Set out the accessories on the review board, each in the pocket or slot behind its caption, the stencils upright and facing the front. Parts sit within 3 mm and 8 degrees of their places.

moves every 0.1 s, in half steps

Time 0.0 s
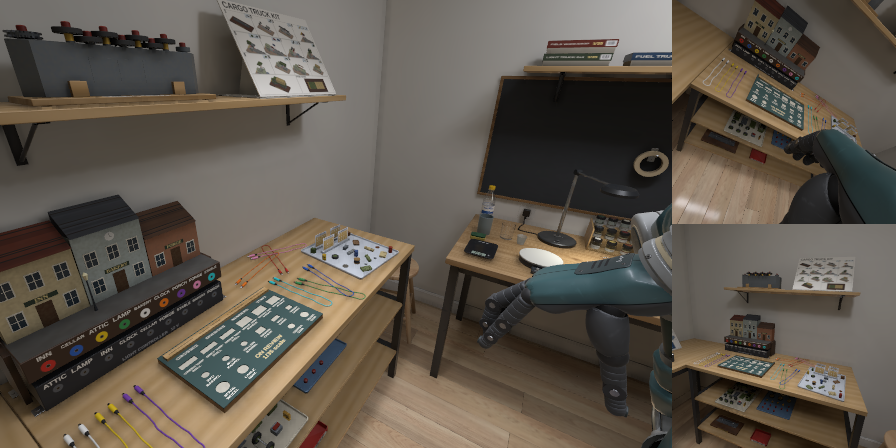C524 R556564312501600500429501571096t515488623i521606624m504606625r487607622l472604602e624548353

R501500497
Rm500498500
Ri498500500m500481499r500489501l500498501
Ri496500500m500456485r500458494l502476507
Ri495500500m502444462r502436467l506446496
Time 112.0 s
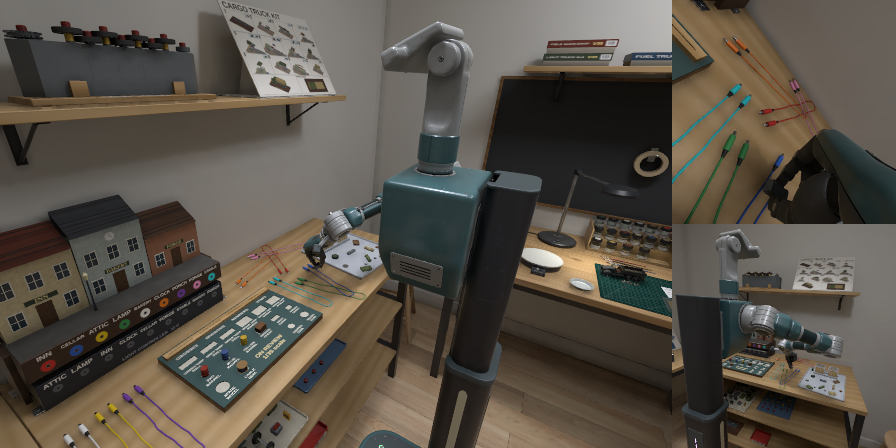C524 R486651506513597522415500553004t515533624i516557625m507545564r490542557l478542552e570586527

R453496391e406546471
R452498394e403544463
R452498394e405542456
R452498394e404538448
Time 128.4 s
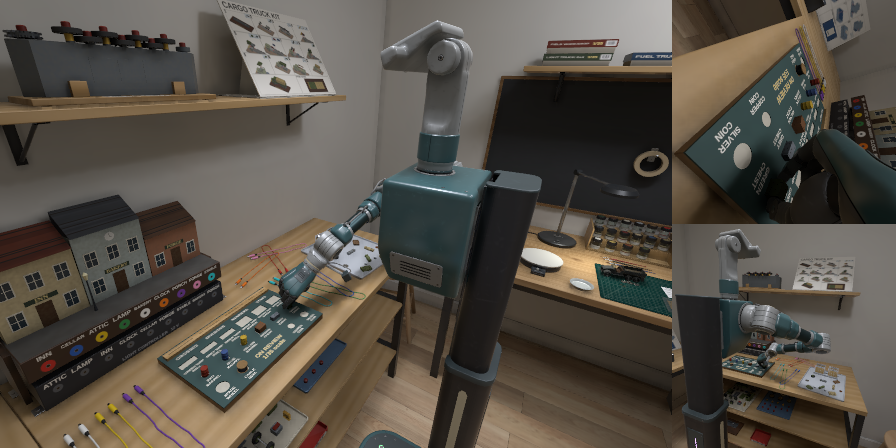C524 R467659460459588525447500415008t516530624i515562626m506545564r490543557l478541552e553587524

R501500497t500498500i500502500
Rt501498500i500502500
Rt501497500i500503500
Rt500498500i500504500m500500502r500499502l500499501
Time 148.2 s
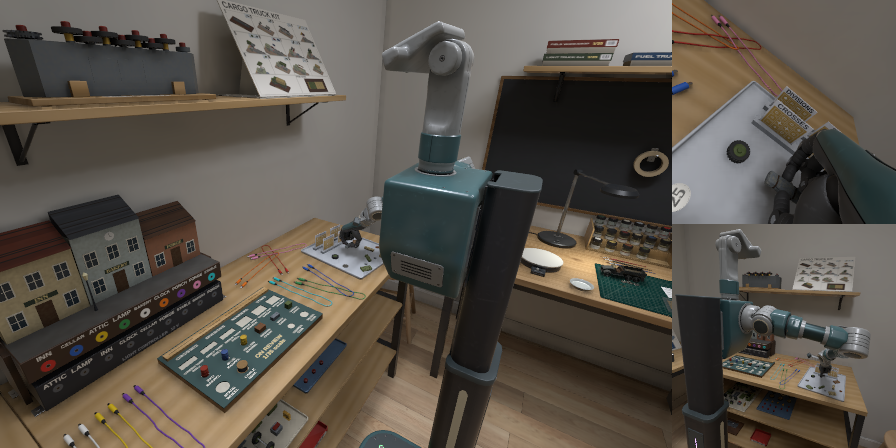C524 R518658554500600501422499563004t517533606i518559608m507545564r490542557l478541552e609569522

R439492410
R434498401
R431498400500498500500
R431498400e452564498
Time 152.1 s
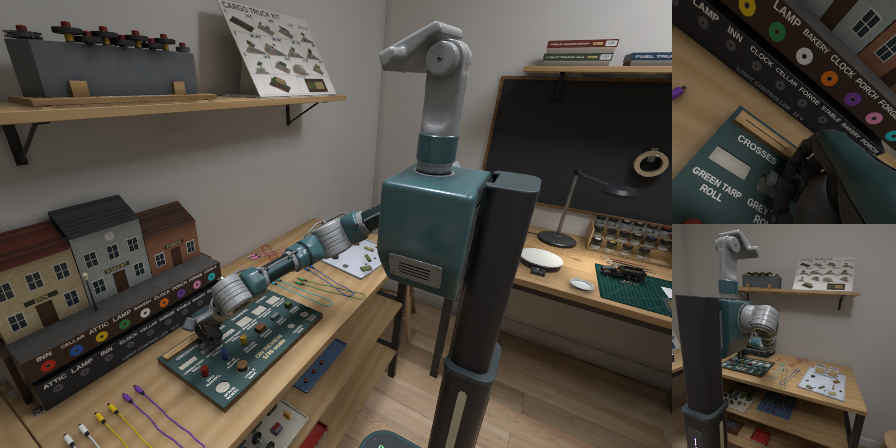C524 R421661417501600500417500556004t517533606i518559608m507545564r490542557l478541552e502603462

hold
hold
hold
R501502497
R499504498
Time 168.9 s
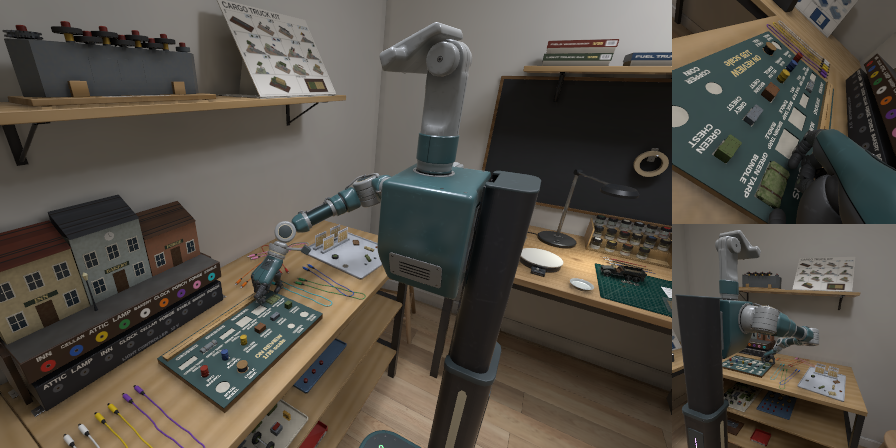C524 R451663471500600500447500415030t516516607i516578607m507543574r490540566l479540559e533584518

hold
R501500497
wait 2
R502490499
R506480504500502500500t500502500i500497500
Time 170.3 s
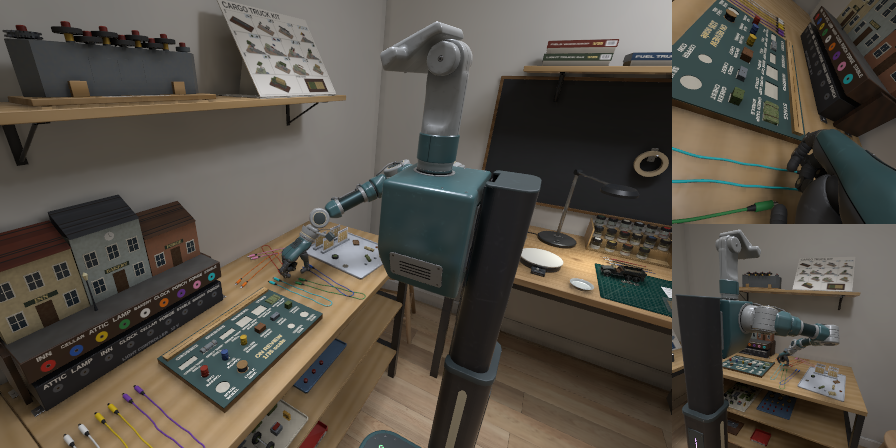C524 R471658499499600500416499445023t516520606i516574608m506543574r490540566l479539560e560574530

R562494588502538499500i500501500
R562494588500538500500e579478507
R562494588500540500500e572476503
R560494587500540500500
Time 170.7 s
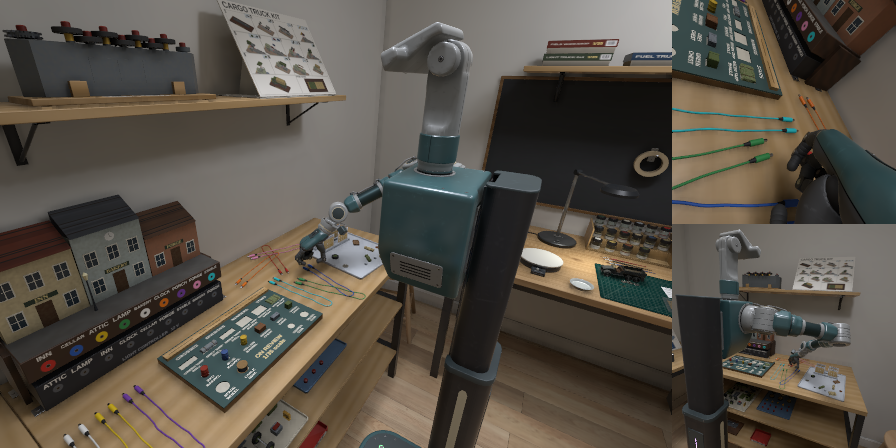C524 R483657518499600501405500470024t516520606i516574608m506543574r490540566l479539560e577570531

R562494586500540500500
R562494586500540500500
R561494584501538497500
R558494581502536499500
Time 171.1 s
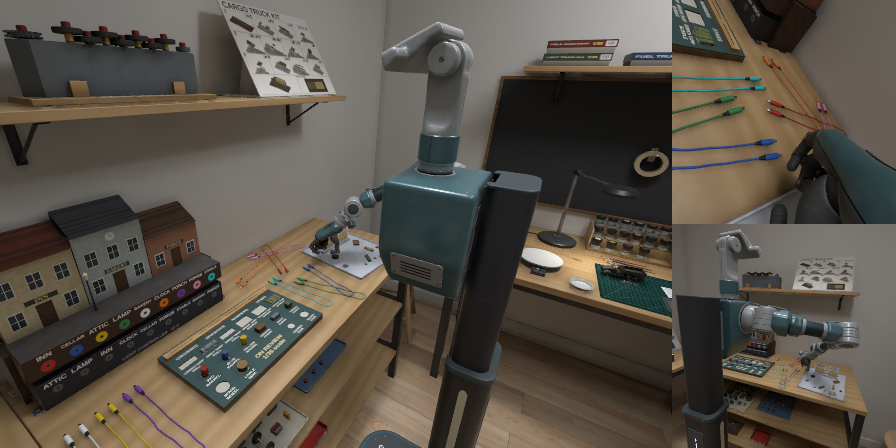C524 R496656535500600501400500496024t516520606i516574608m506543574r490540566l479539560e590567530

R550496573502534499500
R544498562500530500500
R530512542500520500500
R520524525500512500500
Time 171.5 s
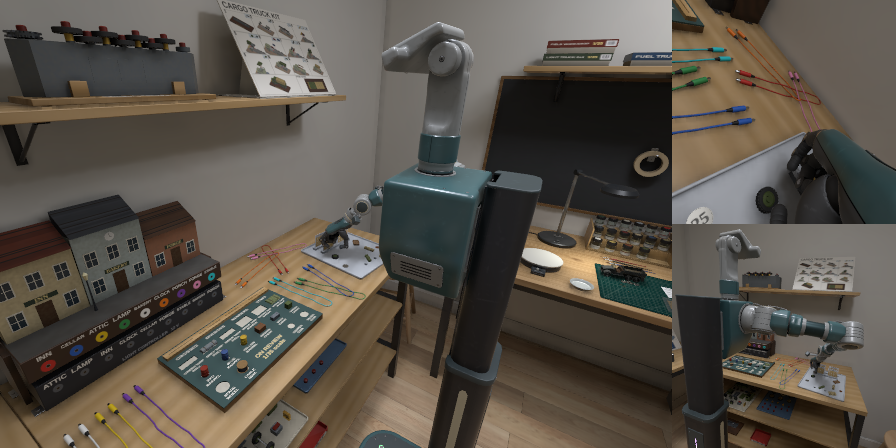C524 R504657547500600501401500514024t516520606i516574608m506543574r490540566l479539560e597565528

R508526510
R503518501
R500508496502500499500
hold
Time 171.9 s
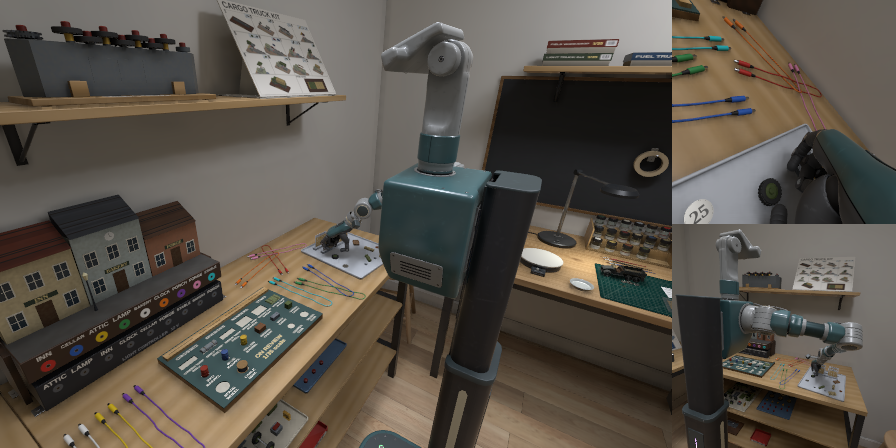C524 R504661548500600501401500516024t516520606i516574608m506543574r490540566l479539560e596566528

hold
hold
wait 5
R499506496
R498516494
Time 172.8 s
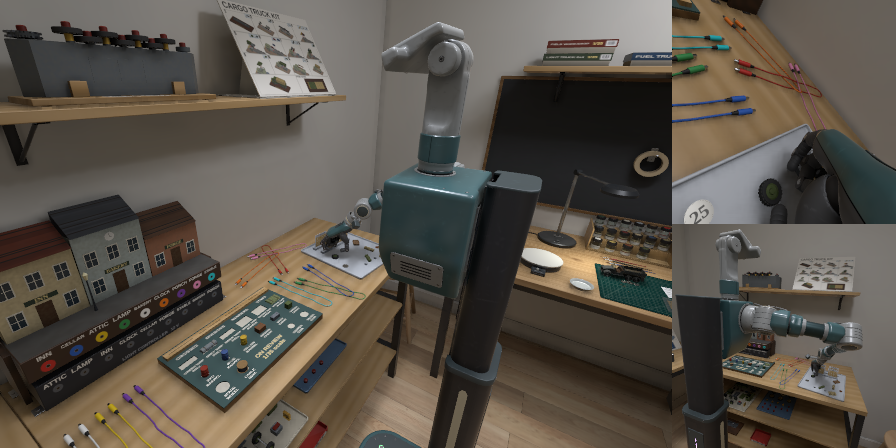C524 R504661548500600501401500516024t516520606i516574608m506543574r490540566l479539560e595567528

R500528494
R500532496e484506504
R500526496
R499516496
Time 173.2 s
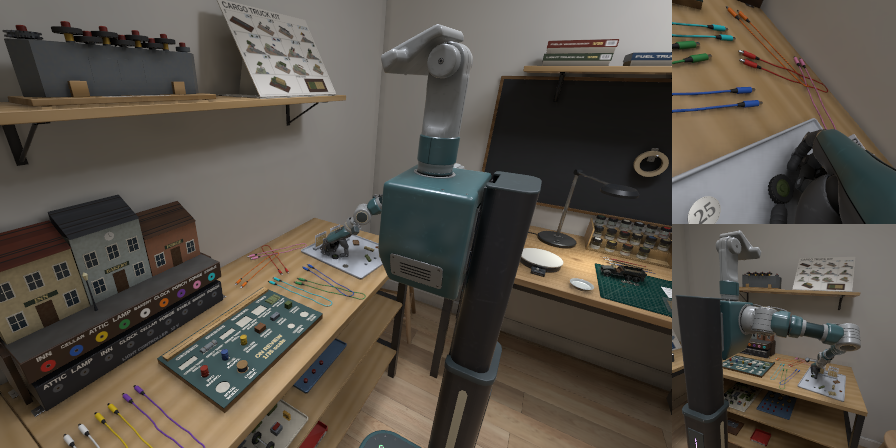C524 R504667548500600501401500516024t516520606i516574608m506543574r490540566l479539560e592568529

hold
hold
hold
Rt501505500i500495500
R500500496
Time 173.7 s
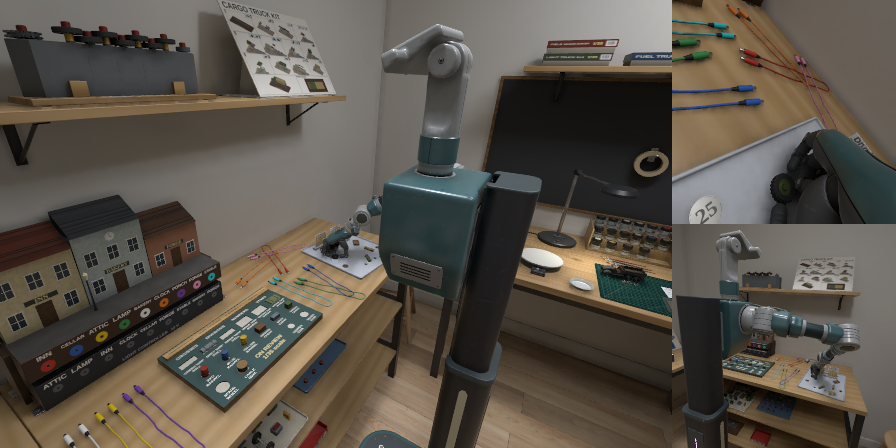C524 R504668548500600501401500516021t516522606i517572608m506543574r490540566l479539560e592569529

Ri501495500
Ri501495500
Rt500501500i500495500
Rt500501500i500495500
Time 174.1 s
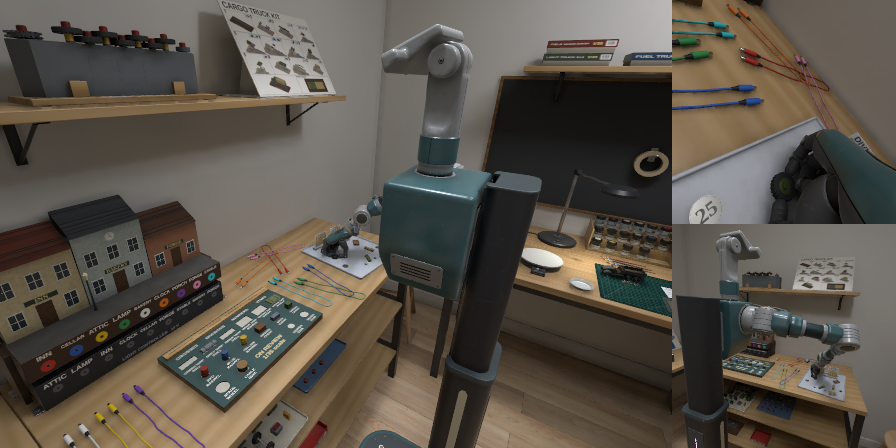C524 R504668548500600501401500516016t517525607i517567608m506543574r490540566l479539560e592569529

Rt500499499i500499499
Rt500502499i500497498m500500497r500500497l500500497
Rl501500497
Rt501505499i501496499m500500497r500500497
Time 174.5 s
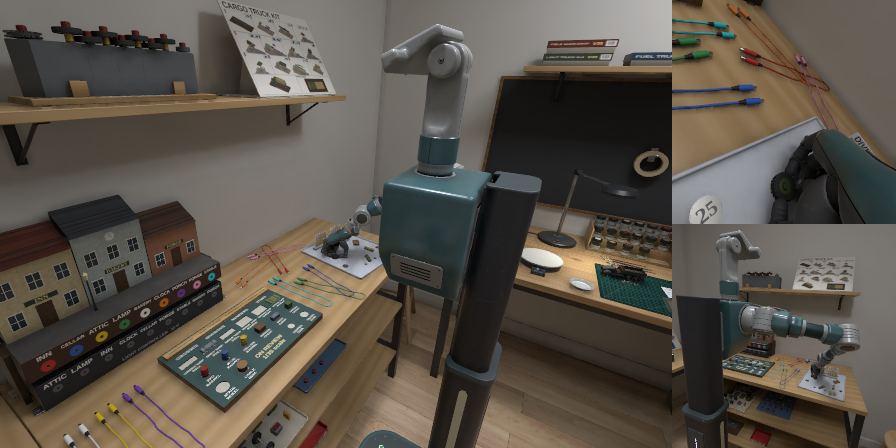C524 R504668548500600501401500516015t517525606i517566607m506543572r490540563l479539557e592569529

Rm500500497r500500497l501501498
Ri501495499m500500497l501500498
Rm500500497r500500497l500500498
R500496496t500503499m500500497r500500497l500500498
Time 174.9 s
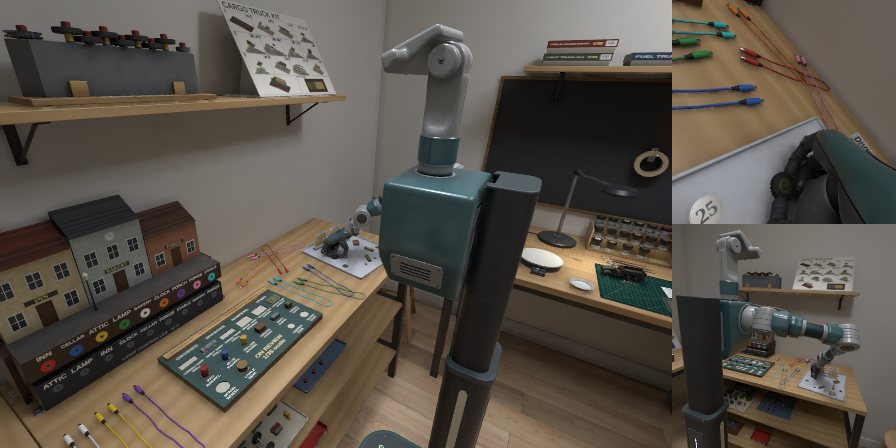C524 R504668548500600501401500516014t518526606i518566608m506543568r490540561l479540555e592569529

R500490496
R500482496m500500497r500501498l500501498
R500474494
R500470494
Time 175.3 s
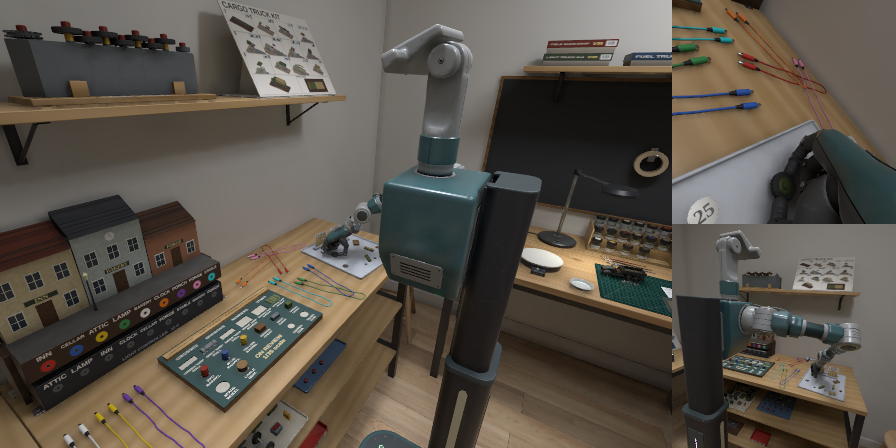C524 R504665548500600501401500516014t518526606i518567608m506543565r490541558l479541553e593568529

R500472496m500501498r500501498l500501499
R501480497
hold
hold
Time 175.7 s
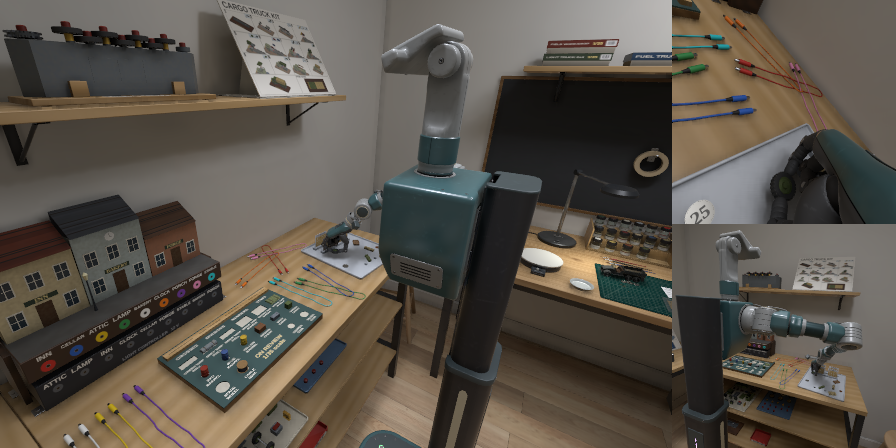C524 R504661548500600501401500516014t518526606i518567608m506544563r490542557l478541552e595566529

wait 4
R500500494
hold
hold
hold
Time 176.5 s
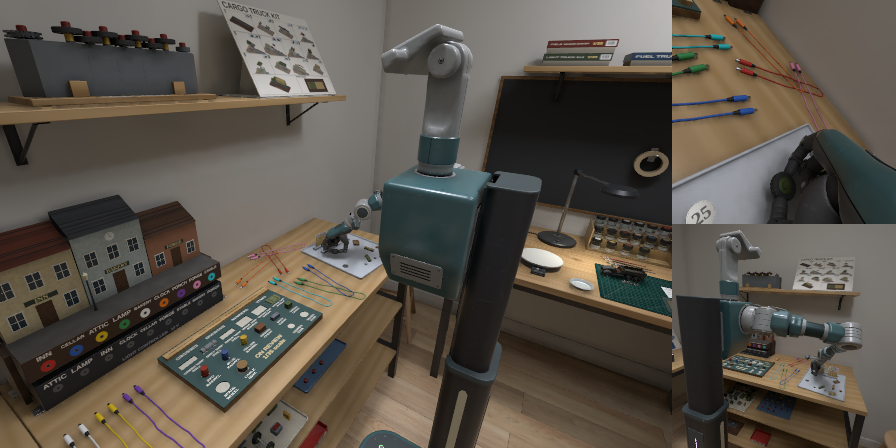C524 R504662548500600501401500516014t518526606i518567608m506544563r490542557l478541552e595566529

R500488494
R498478488
R489476466500498500500
R478480440500496500500
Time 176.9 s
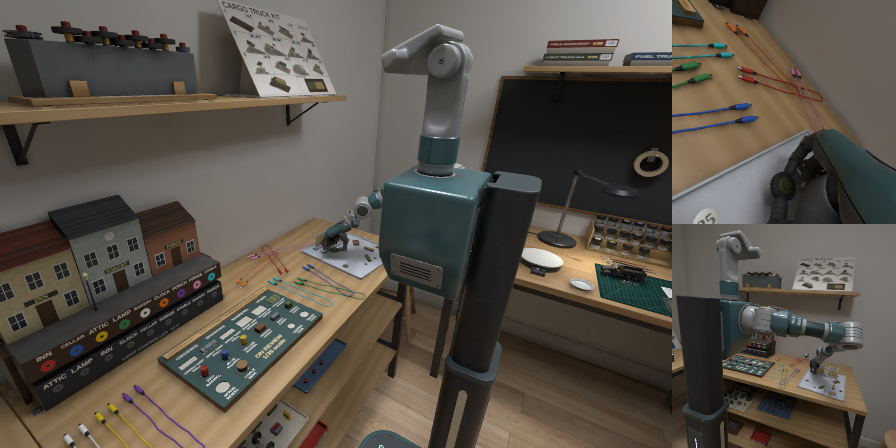C524 R503658544500600501401500515014t518526606i518567608m506544563r490542557l478541552e596566528

R466488413500494500500
R460494398500492500500
R458498387500490500500
R456498386500490500500
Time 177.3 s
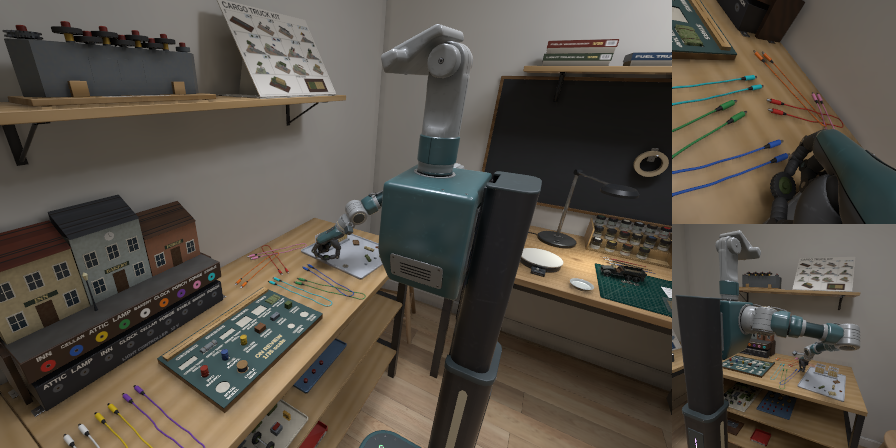C524 R494657524500600501400500509014t518526606i518567608m506544563r490542557l478541552e592568529

R456498386500490500500e455520506
R456498386500490500500
R458498387500490500500
R458498387500492500500
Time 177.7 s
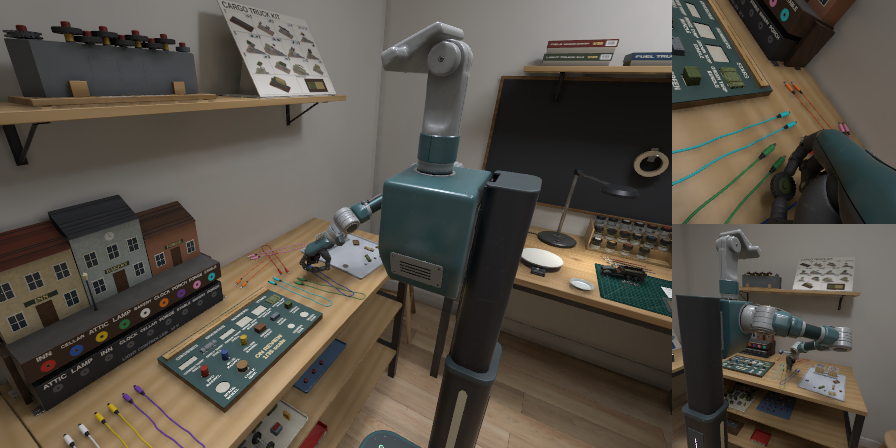C524 R485657502500600501400500503014t518526606i518567608m506544563r490542557l478541552e582573530

R457496388501490502500
R456496386501490502500e424538492
R456498386500490500500e419536487
R457498388500492500500e414538481
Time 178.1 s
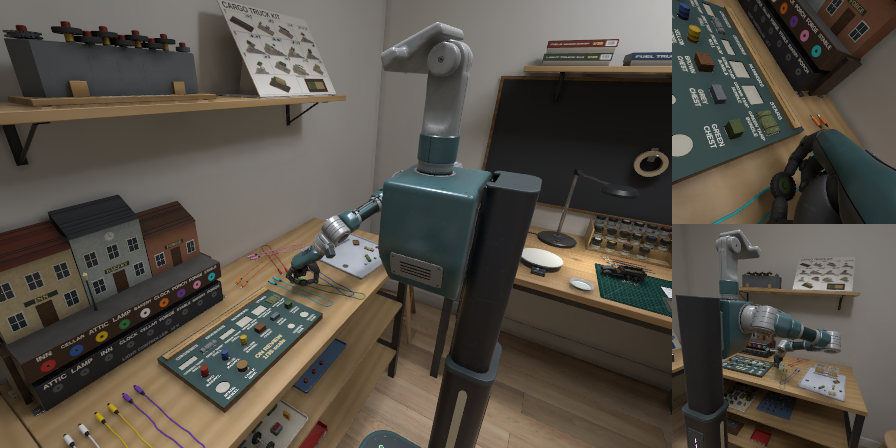C524 R476656480499600501400499496014t518526606i518567608m506544563r490542557l478541552e567581528

R458498387500490500500e414540474
R458498387500490500500e412538469
R457496388500490500500e409536461
R457498388500490500500e409534455
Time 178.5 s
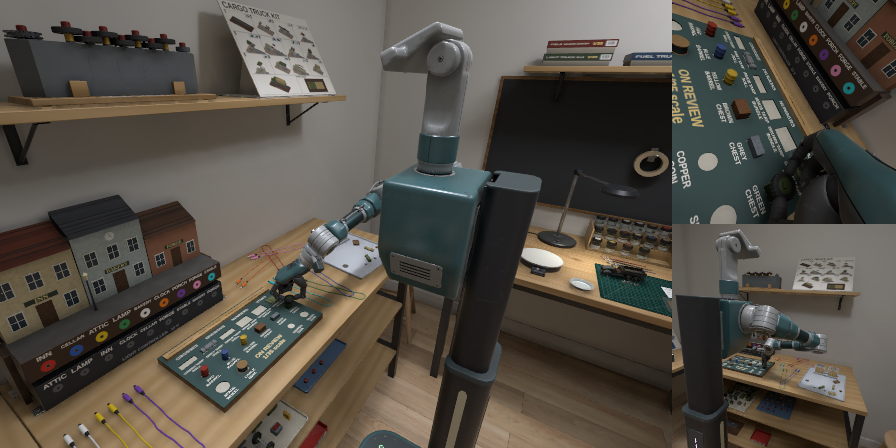C524 R467656458499600501401500490014t518526606i518567608m506544563r490542557l478541552e549589522

R457498388500490500500e410532448
R458498387500492500500e412530441
R457498388501492502500e414526436
R458498387501490502500e419524430
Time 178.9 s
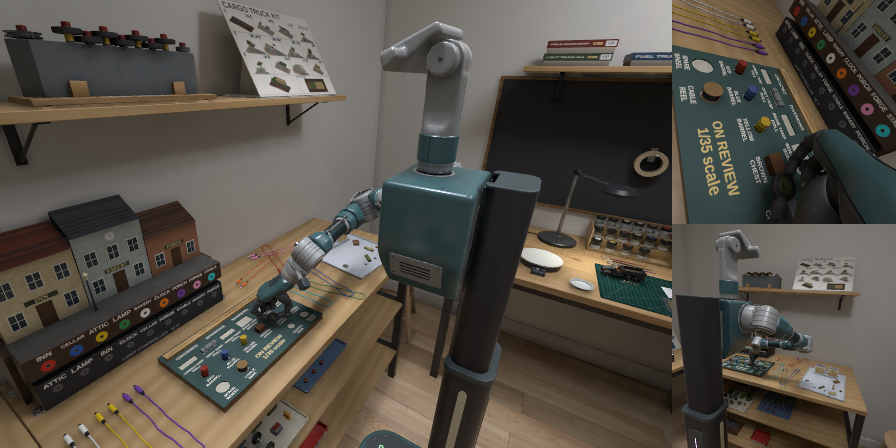C524 R458656435499600501401499484014t518526606i518567608m506544563r490542557l478541552e531595511

R457498388500490500500e421518425
R457496388498490501500e426516421
R457498388498490501500e430512415
R459498389501490502500e435508411
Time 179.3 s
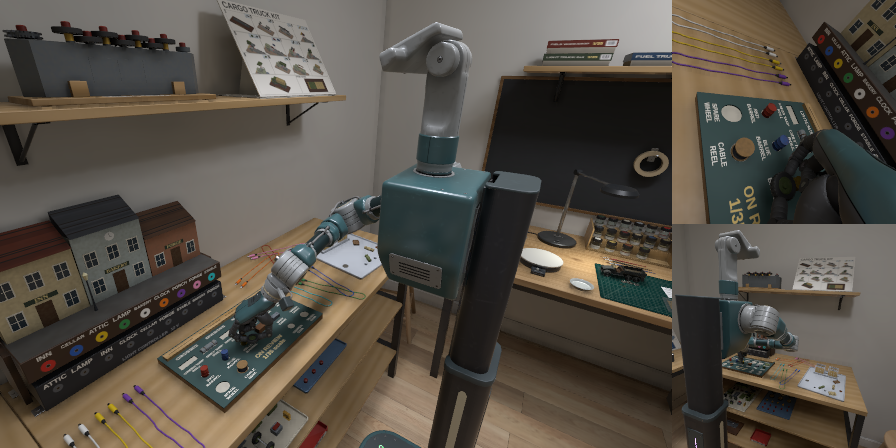C524 R449655413500600500403500477014t518526606i518567608m506544563r490542557l478541552e515599495

R459498389501492502500e440504407
R459498394501492502500e456516405
R462498403500492500500e472526408
R470502417500492500500
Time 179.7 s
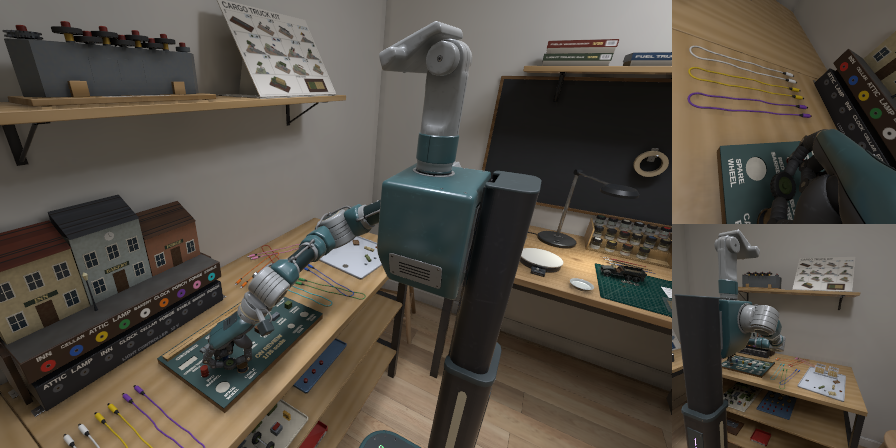C524 R441655393500600500404500472014t518526606i518567608m506544563r490542557l478541552e506601476

R479514442
R488524466e503522461
R497526486e513530478
R502520495e517528487
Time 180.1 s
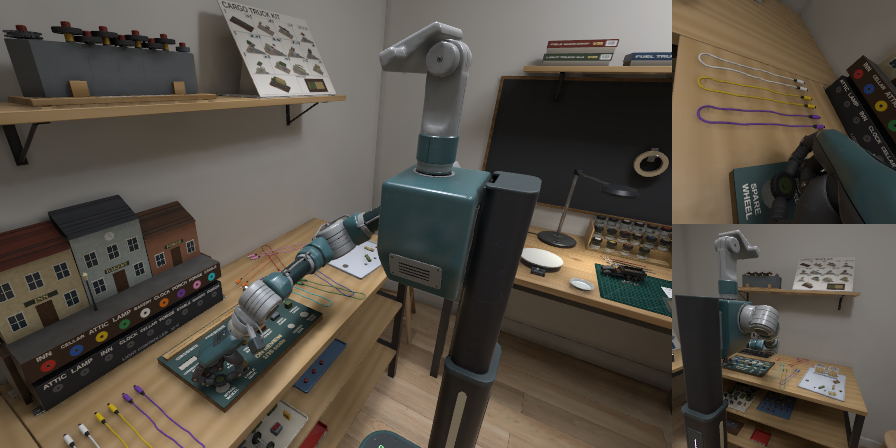C524 R439659386500600500404500470014t518526606i518567608m506544563r490542557l478541552e505606467

Re511514496
R500502500
hold
hold
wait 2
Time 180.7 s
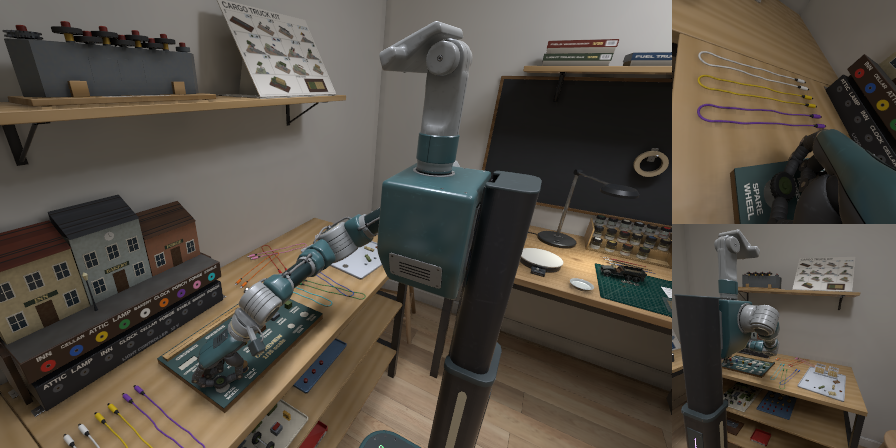C524 R438660386500600500404500470014t518526606i518567608m506544563r490542557l478541552e506607466

Rt499502499i501494498r499501500
R503500503
hold
hold
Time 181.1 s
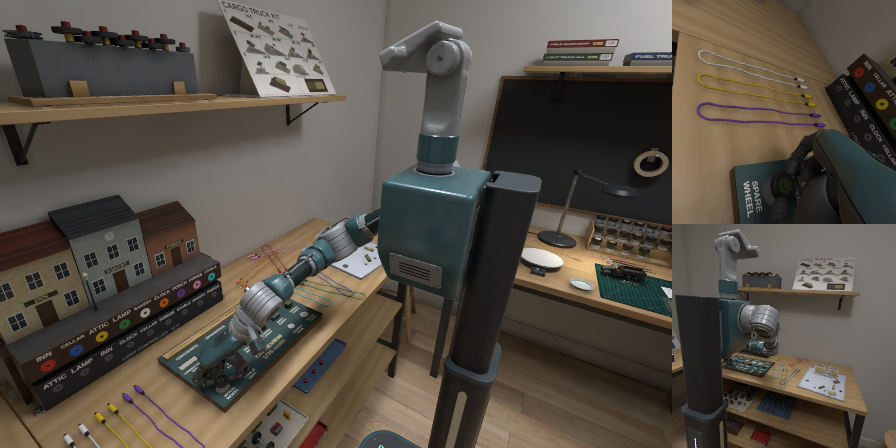C524 R439660387500600500404500470014t517526606i518566608m506544563r490542557l478541552e506607466

hold
R502504499500498500500
R502508499
R503512501
R503510501
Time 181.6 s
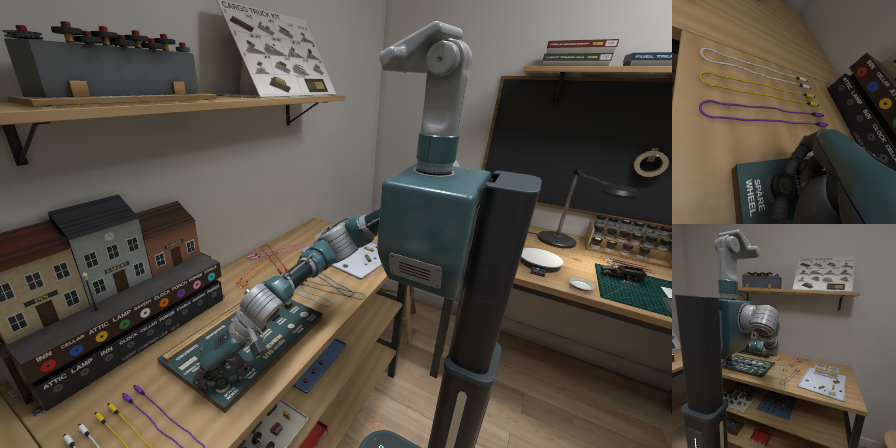C524 R439662387500600500405500470014t517526606i518566608m506544563r490542557l478541552e507608466

R503508501
R502506499
R502504499
R502502499
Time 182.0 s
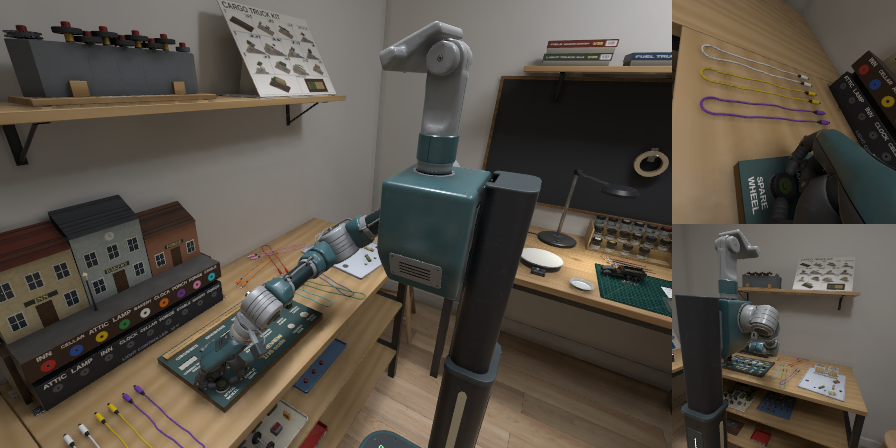C524 R439663387500600500405500470014t517526606i518566608m506544563r490542557l478541552e507609466

hold
Ri501496498
Rt500501500i500498500
Rt500499500i500501500
Rt500498500
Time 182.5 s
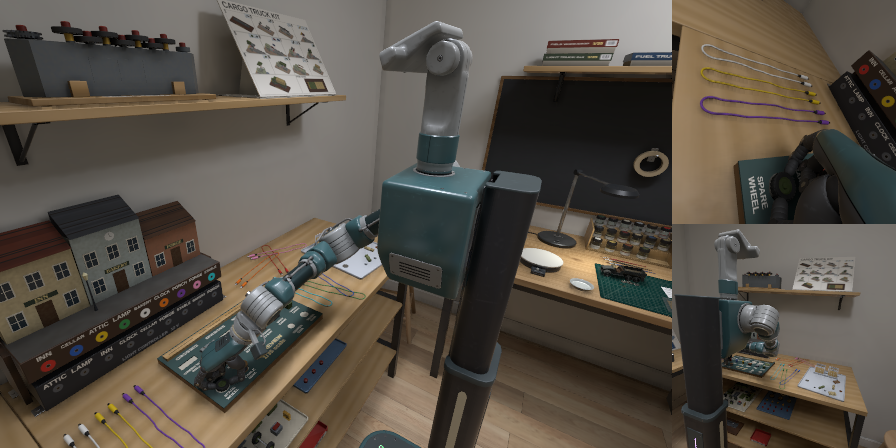C524 R439663387500600500405500470016t517526607i518568609m506544563r490542557l478541552e507609466

Rt500497500i500502500
Rt500497500i500502500
Rt499496500i499504500
Rt499498500m500499503r500500502l500500502
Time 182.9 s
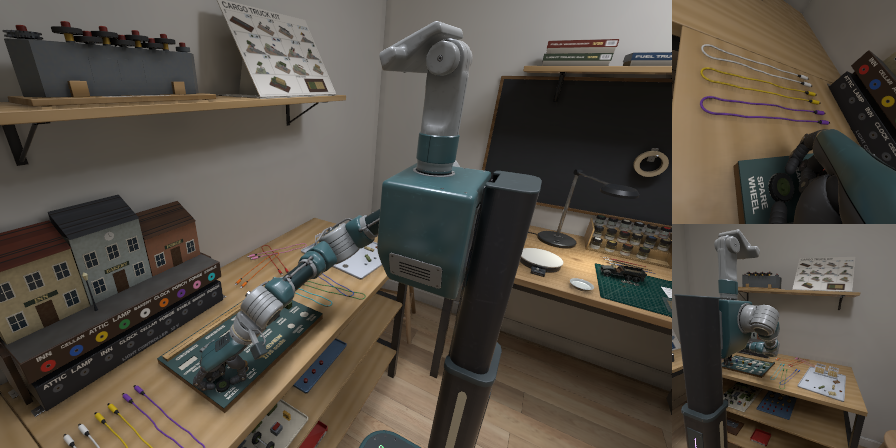C524 R439663387500600500405500470021t516522607i517571608m506544563r490542557l478541552e507609466

Ri499502499m500500506r500500504l500500503
Rm500499507r500499504l501498505
Rt501501500m500500506l500499503
Rm500500505r500498504
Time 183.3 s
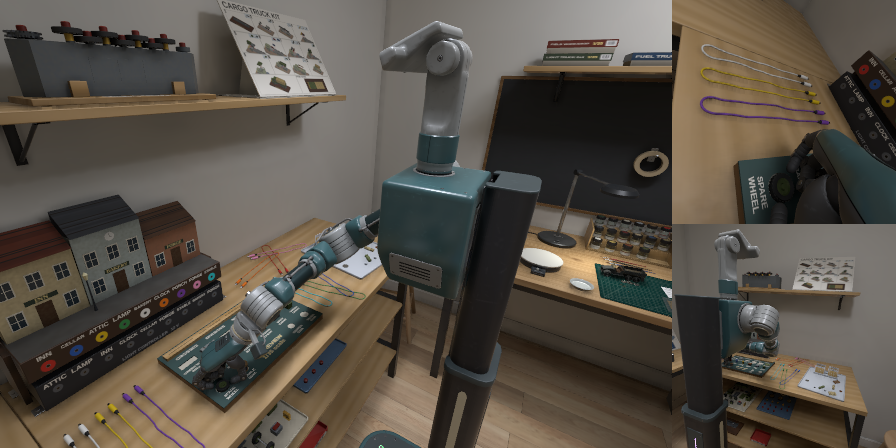C524 R439663387500600500405500470021t516522607i517572608m506543571r490541561l478540556e507609466

Rl500500502
Rm500500502r500499503
Rm500500501r500500502
Rr500500502l501500501
R502494499
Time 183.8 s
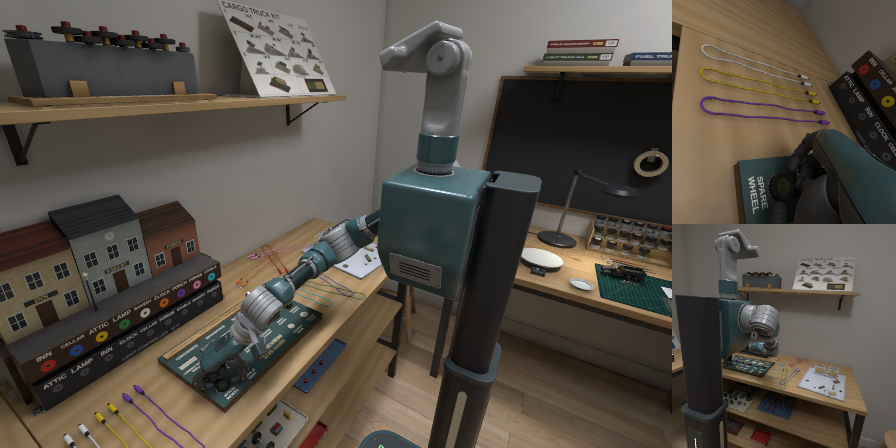C524 R439663387500600500405500470021t517522607i517572607m506544574r490540565l478540558e507609466

R502486499
R508474510500498500500t499494500i499506500l500499501
R521466528500496500500t499493500i499507500
R537466554500492500500
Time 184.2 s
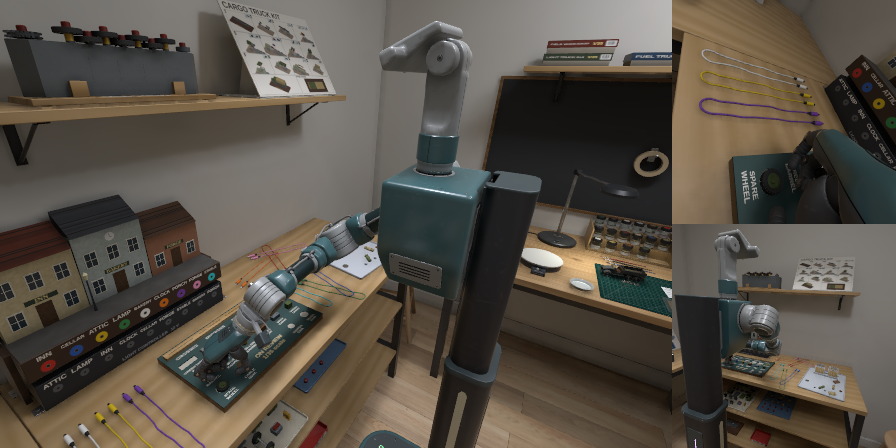C524 R441658390499600500405499468029t516517607i516577608m506544574r490540566l478539559e507607470

R554476576500488500500e531488595
R563486590500484500500e544486607
R567494595500484500500t500499500e557484609
R567498595499484498500e566482604
